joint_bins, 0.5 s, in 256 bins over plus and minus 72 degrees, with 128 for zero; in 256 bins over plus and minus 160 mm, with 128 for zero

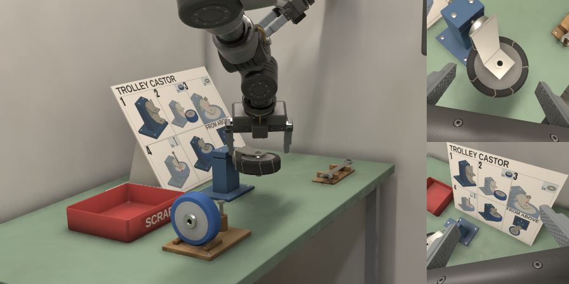R joints 122 -10 135 116 77 -25 -47, 604 -262 369, 66 39 -63, 54 -84 5, 110. L joints 83 26 -118 109 -26 -23 -86, 491 41 137, 25 -52 -82, -90 -43 0, 110. Torso joints 872. Base. Camera -53 1321 472, 44 -87 -22, -89 -45 -4

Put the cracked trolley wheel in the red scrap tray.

128 128 128 128 128 128 128 255 120 119 126 113 134 130 123 255 128 128 128 128
